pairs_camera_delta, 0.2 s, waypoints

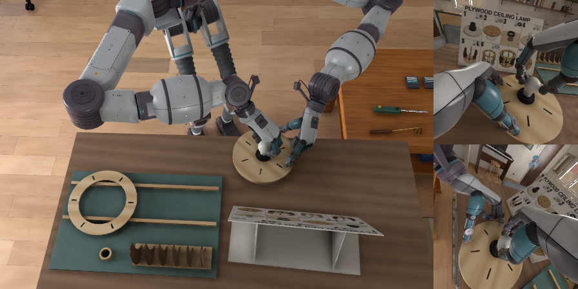R 164 0 1470, 4 50 86, 73 58 -37, 35, tips 22 31 153, 34 86 155, 8 87 155. L 239 11 1520, -60 52 62, -20 -84 51, 80, tips 22 13 152, 22 -120 155, 8 -54 93. Base. Camera 1394, -4 -51 -86

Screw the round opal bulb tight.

R: position x=+1 y=+0 z=+1 rotation rx=+0.4 ry=+10.6 rz=+18.2 grip=-14 thumb thumb_x=+1 thumb_y=+16 thumb_z=-4 index index_x=-1 index_y=-8 index_z=-2 middle middle_x=+0 middle_y=-9 middle_z=-2 | L: position x=+0 y=+1 z=+3 rotation rx=+1.0 ry=-0.2 rz=+0.1 grip=-2 thumb thumb_x=+0 thumb_y=-1 thumb_z=+0 index index_x=-2 index_y=+3 index_z=+0 middle middle_x=+0 middle_y=+0 middle_z=+0 | base forward=+0 left=+0 turn_left=+0.0
